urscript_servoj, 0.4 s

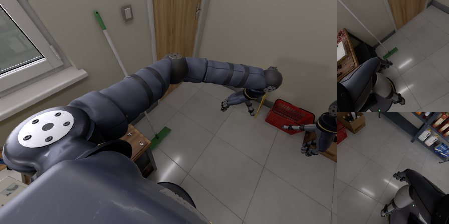R joints 55 32 -46 83 42 -109 126, 610 -246 250, 15 40 -91, -2 -91 -41, 96, tips 15 -12 123, 21 106 124, 4 106 125, -13 107 122, -28 104 102. L joints 82 6 -91 67 70 -93 147, 608 -6 249, 8 -41 -91, -13 -91 40, 96, tips 15 12 123, 21 -106 124, 4 -106 125, -12 -107 121, -28 -104 102. Torso joints 798. Base. Head 37 54. Camera 108 43 740, 47 36 -81, 60 -80 0
servoj([0.9673, 0.5513, -0.8107, 1.4559, 0.7264, -1.9100, 2.2005]) # right
rq_move(0) # right
set_thumb([0.015, -0.012, 0.123]) # right
set_index([0.021, 0.106, 0.124]) # right
set_middle([0.004, 0.106, 0.125]) # right
set_ring([-0.013, 0.107, 0.122]) # right
set_little([-0.028, 0.104, 0.102]) # right
servoj([1.4348, 0.1081, -1.5852, 1.1661, 1.2264, -1.6168, 2.5614]) # left
rq_move(0) # left
set_thumb([0.015, 0.012, 0.123]) # left
set_index([0.021, -0.106, 0.124]) # left
set_middle([0.004, -0.106, 0.125]) # left
set_ring([-0.012, -0.107, 0.121]) # left
set_little([-0.028, -0.104, 0.102]) # left
set_torso([0.798])
set_base([0.000, 0.000, 0.0000])
set_head([0.6467, 0.9409])

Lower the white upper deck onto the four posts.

servoj([0.9667, 0.5505, -0.8108, 1.4605, 0.7258, -1.9129, 2.2042]) # right
servoj([1.4339, 0.1128, -1.5801, 1.1688, 1.2320, -1.6208, 2.5662]) # left
set_base([0.000, 0.000, 0.1777])
set_head([0.6455, 0.9408])
